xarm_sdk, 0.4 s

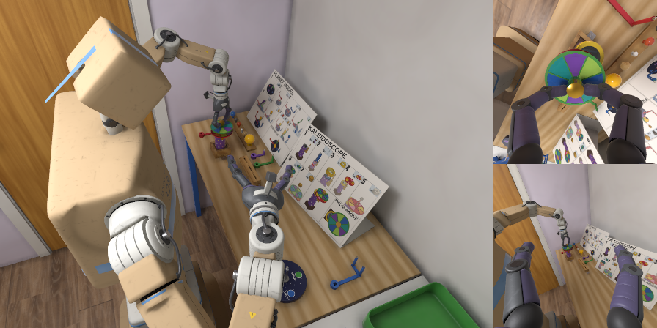R 325 -124 532, 33 94 -7, 92 -34 -21, 126, tips 0 -74 146, 0 74 147. L 400 477 197, 0 0 -100, 77 63 0, 19, tips 0 19 129, 0 -17 130. Base. Camera 85 -648 1098, 26 67 -70, 94 -34 2
right.set_servo_cartesian([324.8, -124.4, 531.8, -109.0, -77.5, -0.7])
right.set_gripper_position(850)
right.move_thumb(0.0, -74.4, 146.1)
right.move_index(0.0, 73.6, 146.7)
left.set_servo_cartesian([400.3, 476.9, 196.8, -179.9, 0.0, 129.4])
left.set_gripper_position(130)
left.move_thumb(0.0, 18.8, 129.1)
left.move_index(0.0, -17.0, 129.8)
base.move(0.0, 0.0, 0.0)

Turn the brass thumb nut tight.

right.set_servo_cartesian([325.1, -124.4, 531.7, -108.8, -77.5, -0.8])
left.set_servo_cartesian([400.3, 476.2, 196.4, -179.7, 0.0, 73.3])
left.set_gripper_position(32)
left.move_thumb(0.0, 13.1, 126.4)
left.move_index(0.0, -7.8, 125.7)
